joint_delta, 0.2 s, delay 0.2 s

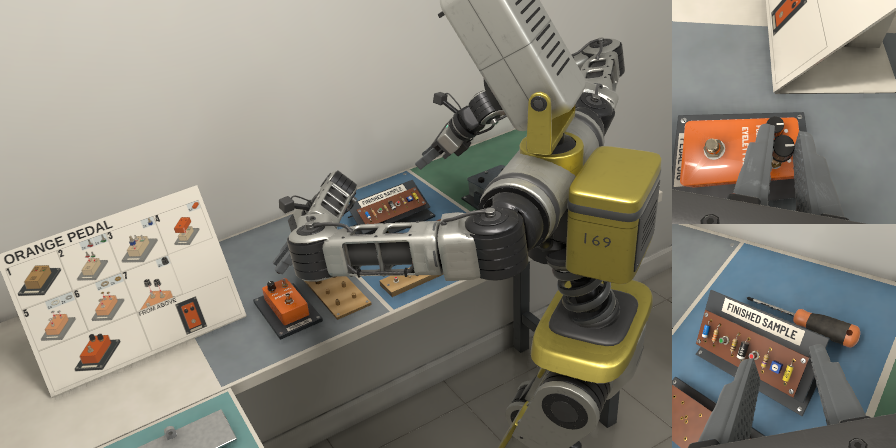R joints 110 84 -119 137 -136 52 61, 437 -279 160, 73 11 -68, 14 -99 0, 40. L joints 83 20 -96 87 -137 99 113, 565 152 106, 50 50 -71, 71 -71 0, 16. Torso joints 432. Base. Camera -316 1082 982, 52 -67 -53, -83 -54 -14

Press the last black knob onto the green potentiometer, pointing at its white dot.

L492494498493496500507484 B500500500
